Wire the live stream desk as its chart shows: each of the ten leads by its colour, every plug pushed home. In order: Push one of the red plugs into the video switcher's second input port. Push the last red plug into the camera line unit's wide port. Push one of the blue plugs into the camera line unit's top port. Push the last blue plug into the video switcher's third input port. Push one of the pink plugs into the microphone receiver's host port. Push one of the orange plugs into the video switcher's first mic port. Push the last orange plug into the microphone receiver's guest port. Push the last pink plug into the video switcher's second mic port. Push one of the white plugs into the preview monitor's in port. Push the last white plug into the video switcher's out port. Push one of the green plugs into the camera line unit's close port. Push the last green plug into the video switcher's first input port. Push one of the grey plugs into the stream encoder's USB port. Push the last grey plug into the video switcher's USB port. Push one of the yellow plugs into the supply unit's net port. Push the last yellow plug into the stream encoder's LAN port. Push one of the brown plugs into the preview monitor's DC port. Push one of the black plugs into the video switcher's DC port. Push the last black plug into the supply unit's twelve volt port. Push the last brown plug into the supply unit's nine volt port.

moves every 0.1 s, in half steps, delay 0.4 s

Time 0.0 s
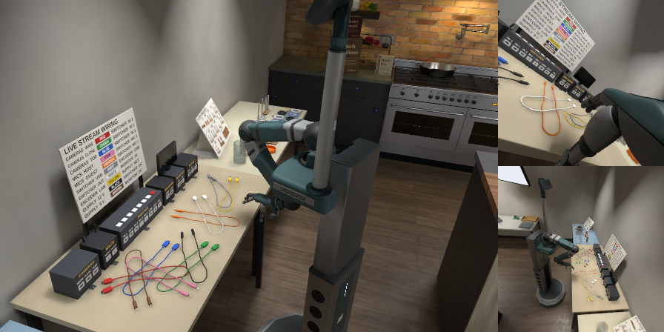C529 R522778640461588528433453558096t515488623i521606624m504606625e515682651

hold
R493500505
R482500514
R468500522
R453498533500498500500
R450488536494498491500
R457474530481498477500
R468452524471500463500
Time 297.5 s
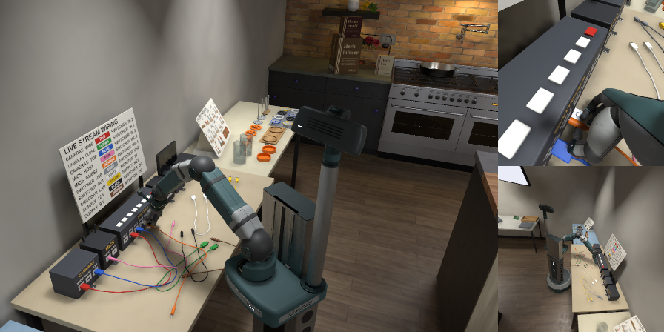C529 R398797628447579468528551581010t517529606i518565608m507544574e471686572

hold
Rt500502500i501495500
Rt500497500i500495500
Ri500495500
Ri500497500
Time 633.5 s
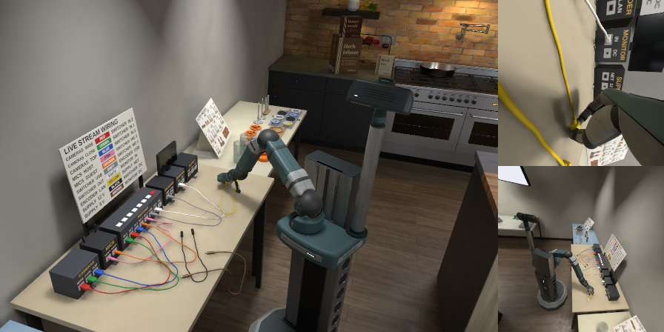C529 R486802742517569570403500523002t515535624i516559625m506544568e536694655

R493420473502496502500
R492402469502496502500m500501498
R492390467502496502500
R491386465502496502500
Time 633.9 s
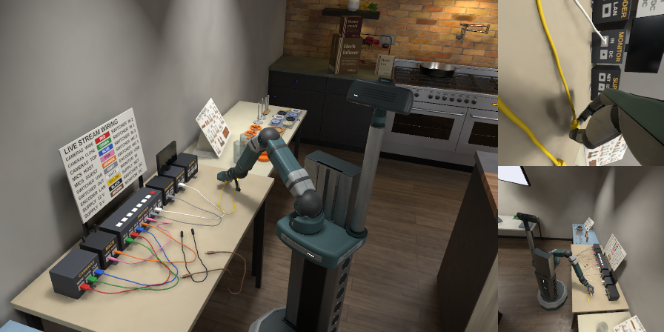C529 R486798741516569570403500522002t515535624i516559625m506544566e536690653

R493382465500496500500
R492382467500496500500
R492380467500496500500
R492380469500496500500
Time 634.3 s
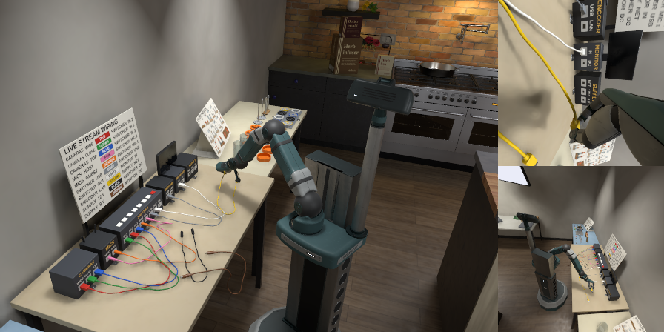C529 R484777734513568572402499519002t515535624i516559625m506545563e541676643

R492380469500496500500
R492380469498496500500
R493380471498496498500
R495380474500496498500
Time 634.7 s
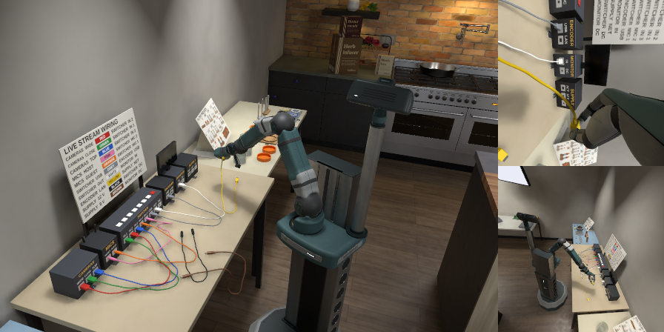C529 R482752727510567573401498516002t515535624i516559625m506545563e549663629

R496378480500498500500
R496378489500498502500
R497378494503500504500
R500378498507500505500
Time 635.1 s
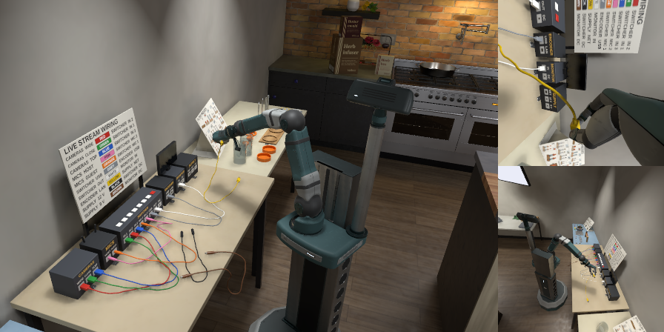C529 R480726720508568573401498512002t515535624i516559625m506545563e557656617

R502378498512500508500
R502378498515500514500
R502378498519500517500
R502378500521500516500
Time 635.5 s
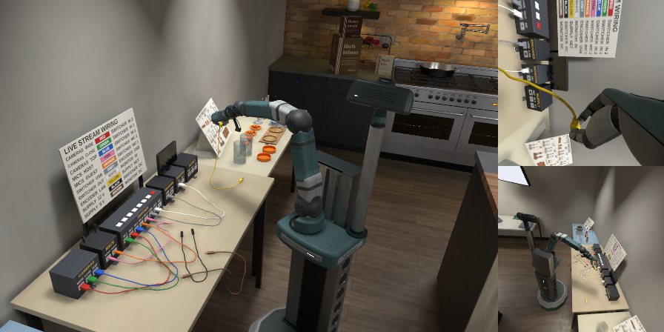C529 R479699717506567574401497511002t515535624i516559625m506545563e562653610

R502380500521500516500
R500382498522500518500
R500380498522500518500
R502378498522500518500
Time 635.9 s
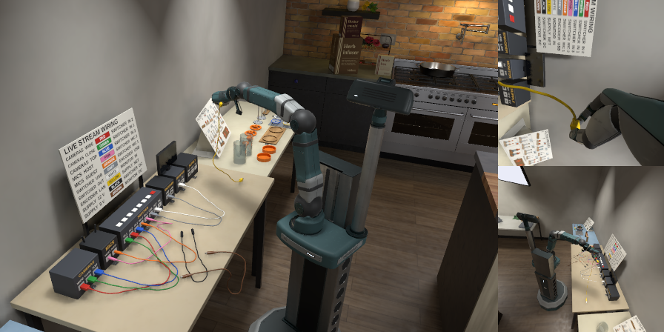C529 R479672717500559581401487510002t515535624i516559625m506545563e565652606

R502380498521500516500
R500382498521500516500
R500382500522500518500t505526489
R500380500522500518500
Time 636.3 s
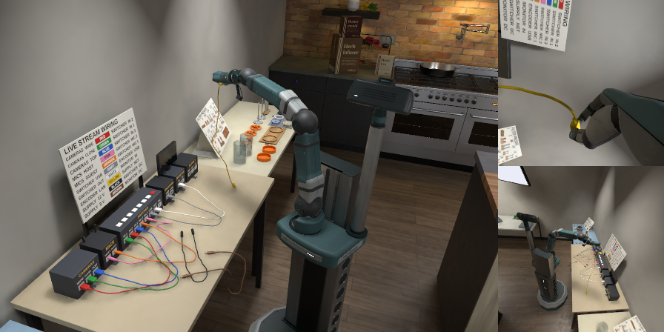C529 R479645717493545589404473507002t515535624i516559625m506545563e566652605

R500396498519500515500
R500424498514500512500
R500452500510500508500
R500480500
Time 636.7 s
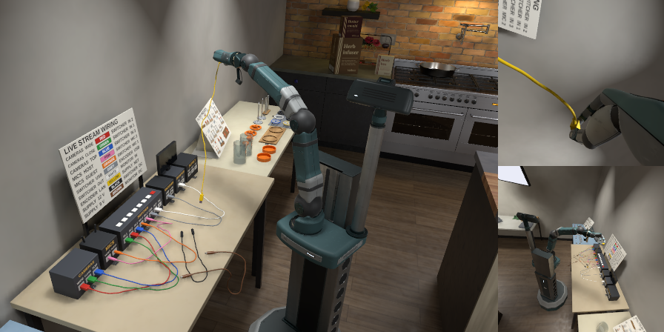C529 R479619717489530595408460502002t515535624i516559625m506545563e564652608

R498496500
hold
hold
hold
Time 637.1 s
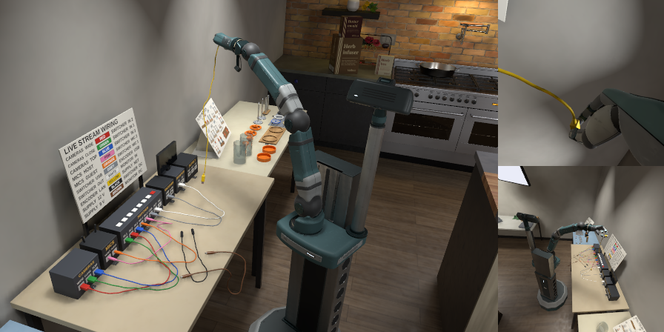C529 R479601716486519597412453497002t516535624i516559625m506545563e559654613

hold
hold
hold
hold
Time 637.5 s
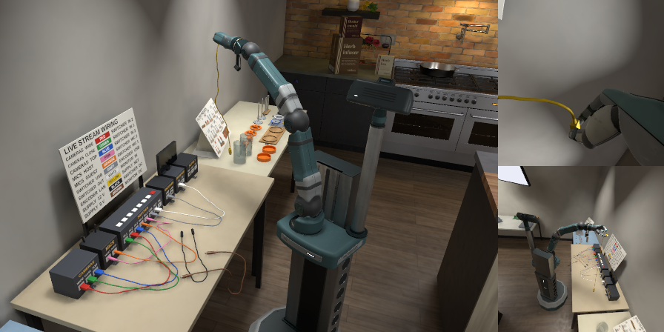C529 R479600717486518597412452497002t516535624i516559625m506545563e559654613

hold
Rt502526489
hold
hold
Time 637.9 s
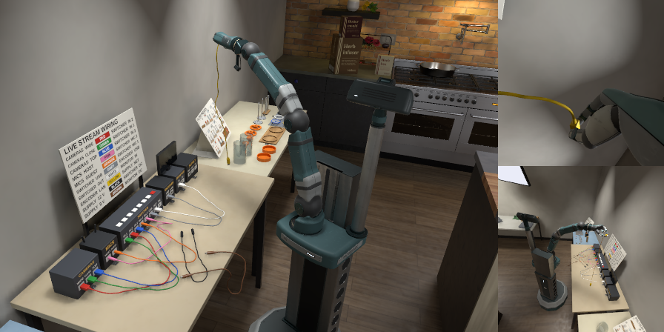C529 R479601717486518597412452497002t516535624i516559625m506545563e559654613

hold
hold
hold
hold
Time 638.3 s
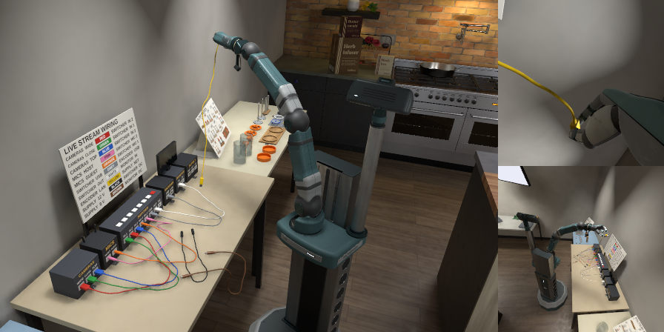C529 R479601717486518597412452497002t516535624i516559625m506545563e559654613

hold
hold
hold
hold
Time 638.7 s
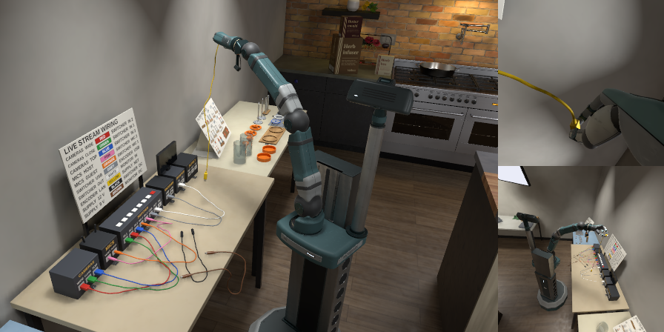C529 R479601717486518597412452497002t516535624i516559625m506545563e559654613

hold
hold
hold
hold
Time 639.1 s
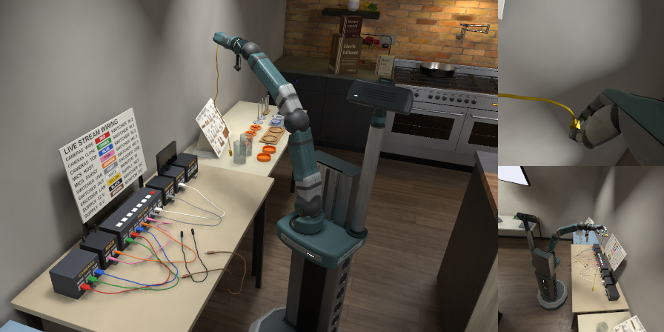C529 R479601717486518597412452497002t516535624i516559625m506545563e559654613

hold
hold
hold
hold
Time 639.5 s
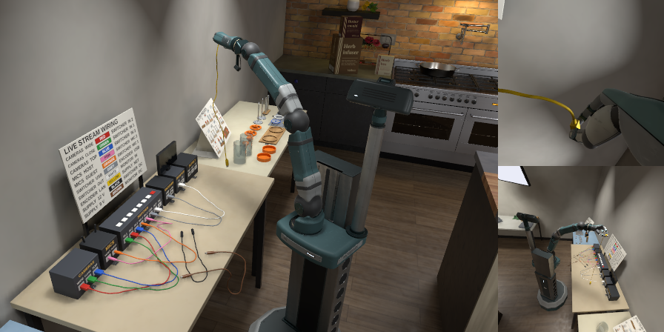C529 R479601717486518597412452497002t516535624i516559625m506545563e559654613

hold
hold
hold
hold
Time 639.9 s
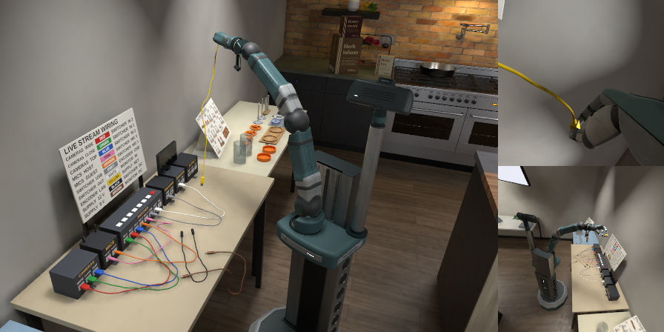C529 R479601717486518597412452497002t516535624i516559625m506545563e559654613

hold
hold
hold
hold
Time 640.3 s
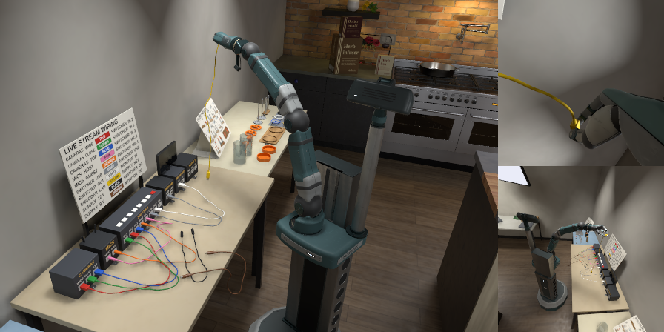C529 R479601717486518597412452497002t516535624i516559625m506545563e559654613

hold
hold
hold
hold
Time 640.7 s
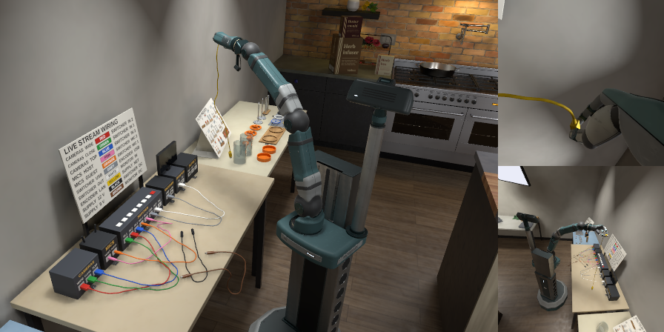C529 R479601717486518597412452497002t516535624i516559625m506545563e559654613

hold
hold
hold
hold
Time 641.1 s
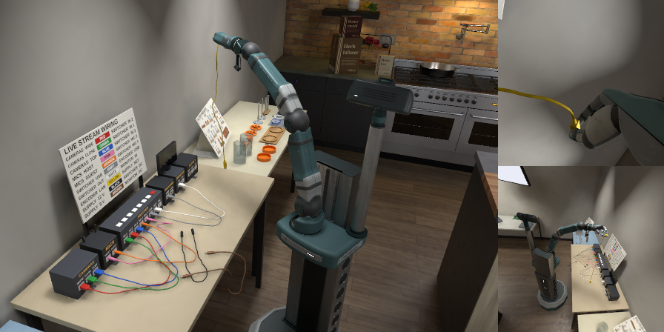C529 R479601717486518597412452497002t516535624i516559625m506545563e559654613

hold
hold
hold
hold
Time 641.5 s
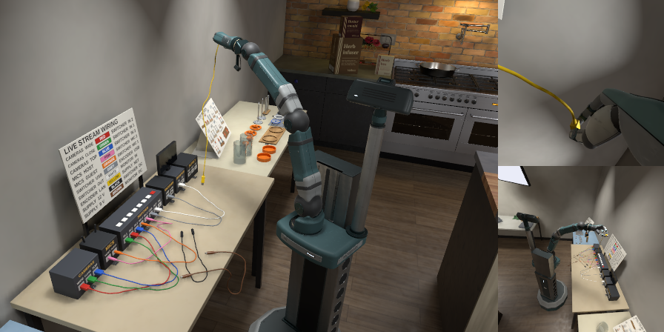C529 R479601717486518597412452497002t516535624i516559625m506545563e559654613

hold
hold
hold
hold
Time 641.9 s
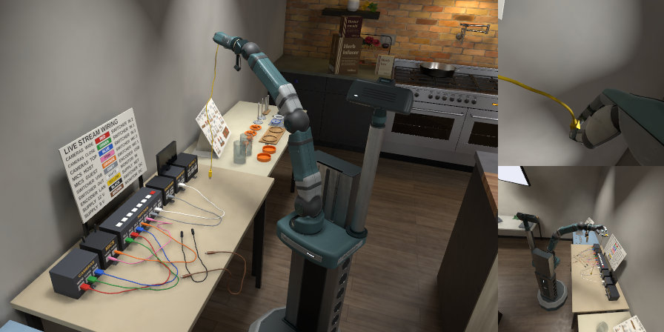C529 R479601717486518597412452497002t516535624i516559625m506545563e559654613

hold
hold
hold
hold
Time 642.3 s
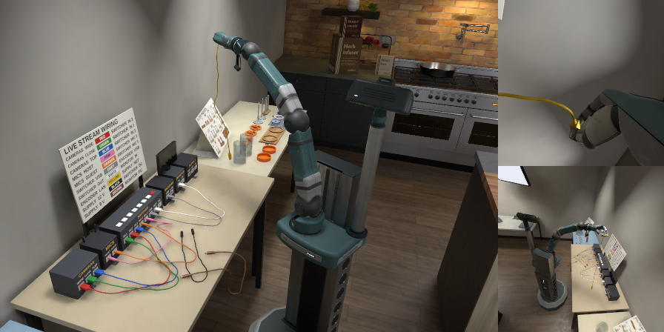C529 R479601717486518597412452497002t515535624i516559625m506545563e559654613

hold
hold
hold
hold
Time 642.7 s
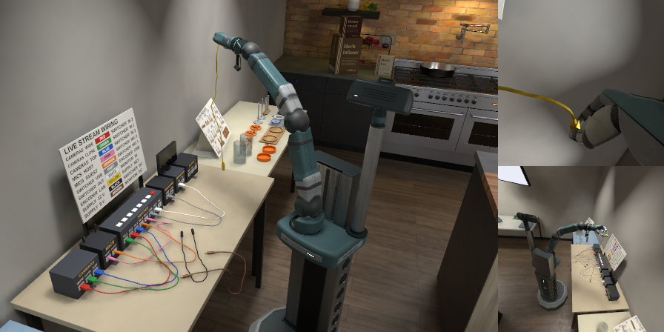C529 R479601717486518597412452497002t515535624i516559625m506545563e559654613

hold
hold
hold
hold
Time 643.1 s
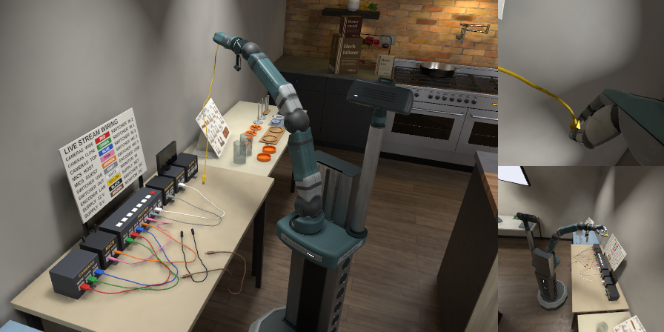C529 R479601717486518597412452497002t515535624i516559625m506545563e559654613

hold
hold
hold
hold
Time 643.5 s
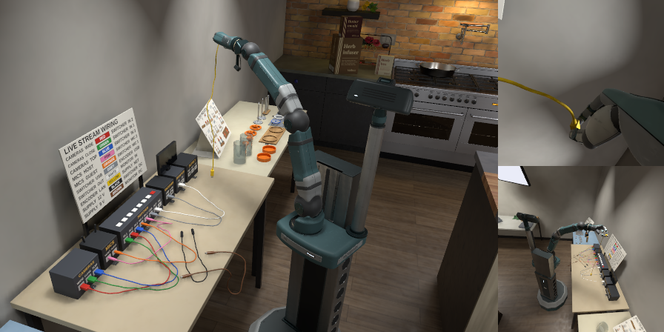C529 R479601717486518597412452497002t515535624i516559625m506545563e559654613

hold
hold
hold
hold
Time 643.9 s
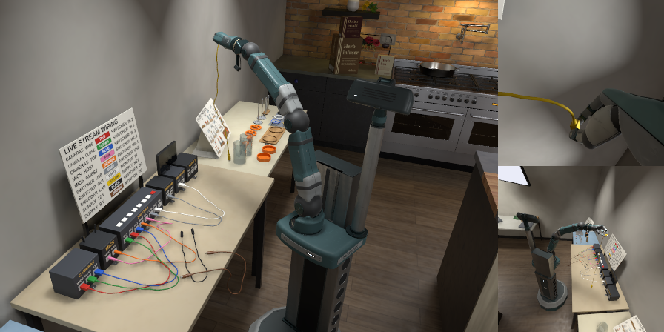C529 R479601717486518597412452497002t515535624i516559625m506545563e559654613

hold
hold
hold
hold
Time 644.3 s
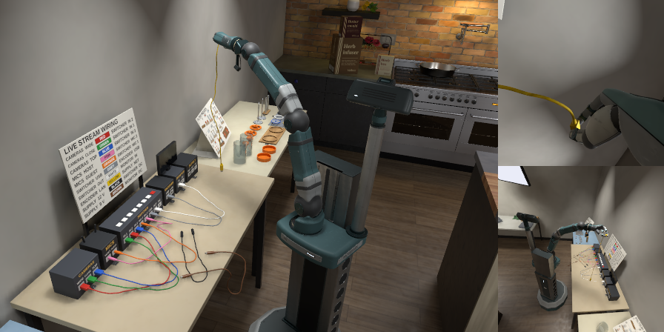C529 R479601717486518597412452497002t515535624i516559625m506545563e559654613

hold
hold
hold
hold
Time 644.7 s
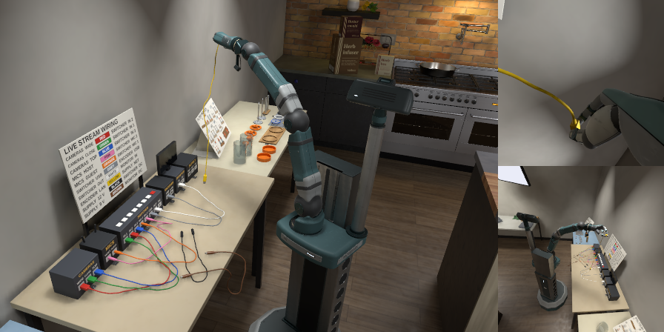C529 R479601717486518597412452497002t515535624i516559625m506545563e559654613

hold
hold
hold
hold
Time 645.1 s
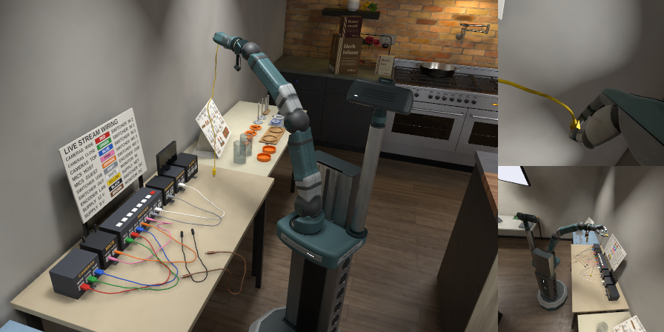C529 R479601717486518597412452497002t515535624i516559625m506545563e559654613

hold
hold
hold
hold
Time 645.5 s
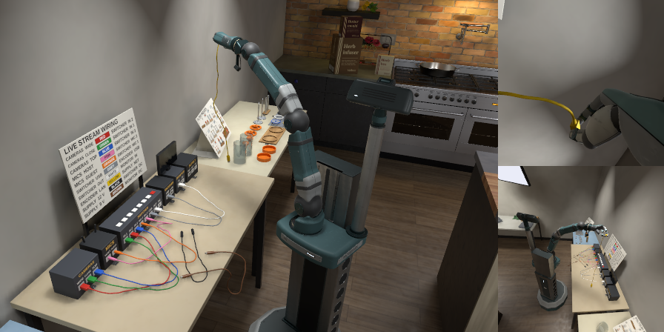C529 R479601717486518597412452497002t515535624i516559625m506545563e559654613

hold
hold
hold
hold
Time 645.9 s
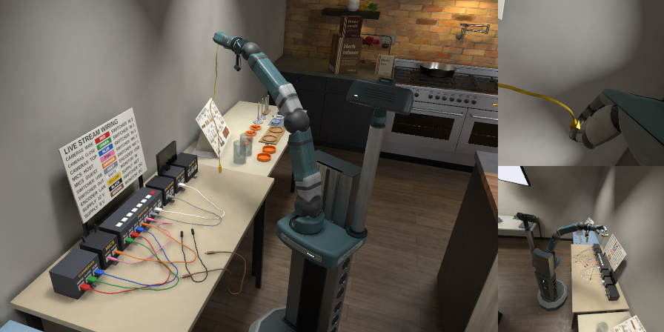C529 R479601717486518597412452497002t515535624i516559625m506545563e559654613

hold
hold
hold
hold
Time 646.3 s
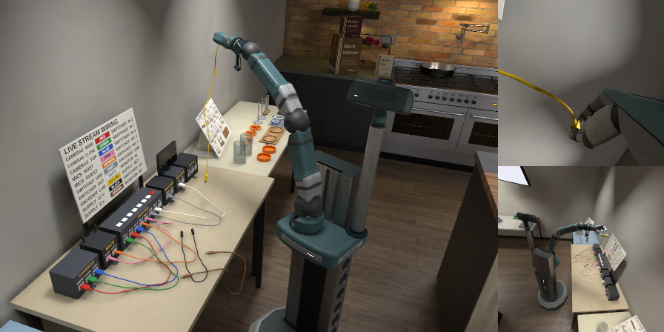C529 R479601717486518597412452497002t515535624i516559625m506545563e559654613

hold
hold
hold
hold
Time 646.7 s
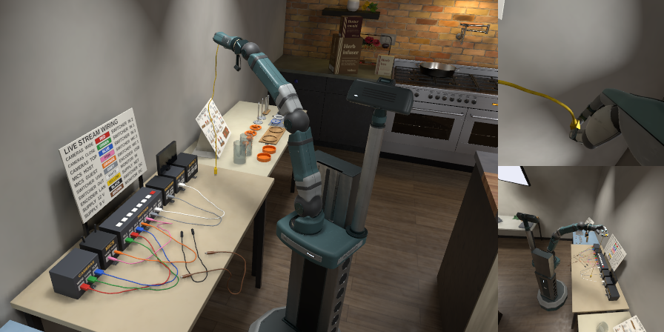C529 R479601717486518597412452497002t515535624i516559625m506545563e559654613

hold
hold
hold
hold
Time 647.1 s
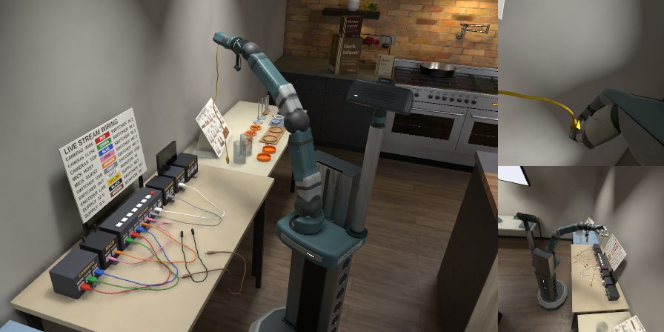C529 R479601717486518597412452497002t515535624i516559625m506545563e559654613

hold
Rt505526489
hold
hold
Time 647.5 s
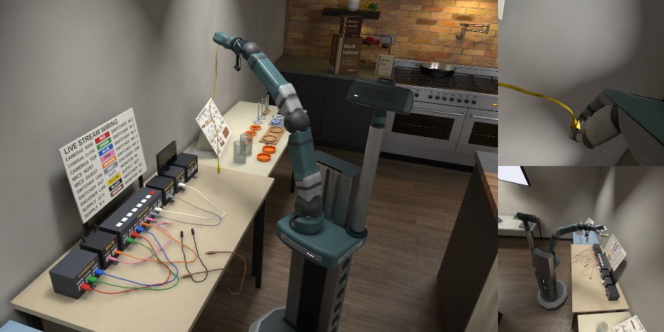C529 R479601717486518597412452497002t515535624i516559625m506545563e559654613

hold
hold
hold
hold
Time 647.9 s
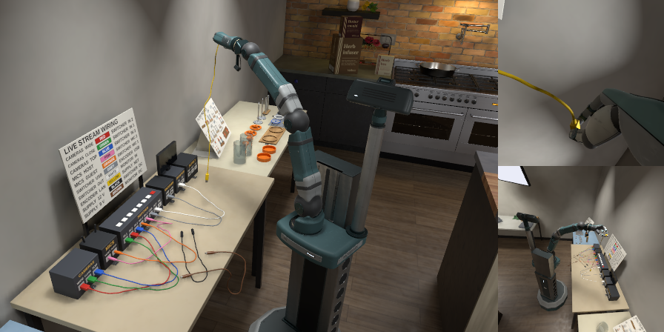C529 R479601717486518597412452497002t516535624i516559625m506545563e559654613

hold
Rt502526489
hold
hold
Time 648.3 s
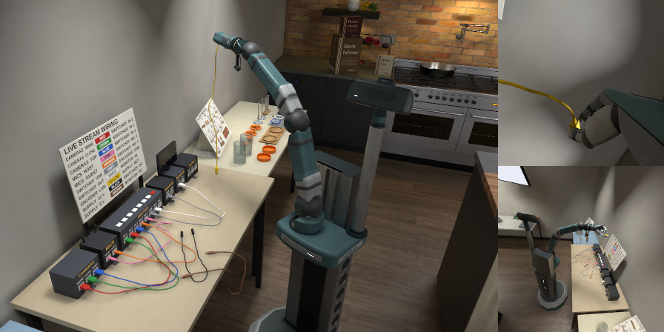C529 R479601717486518597412452497002t517535624i516559625m506545563e559654613

hold
hold
hold
hold
